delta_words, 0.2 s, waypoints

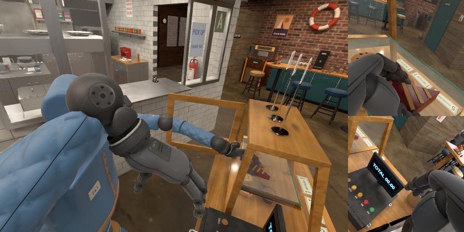R 4 289 219, 0 100 0, 100 0 -9, 96, tips 17 -13 122, 29 106 123, 6 107 125, -18 107 121. L 432 587 593, 55 60 -58, -73 1 -69, 49, tips 17 -12 123, 26 -76 125, 6 -80 125, -13 -42 56. Camera 620, 3 47 88, 100 -6 0

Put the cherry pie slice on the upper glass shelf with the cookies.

R right 2 L right 2 down 9 near 3 tipaway 0 open 2t500502500i500498500m500498500r500500500
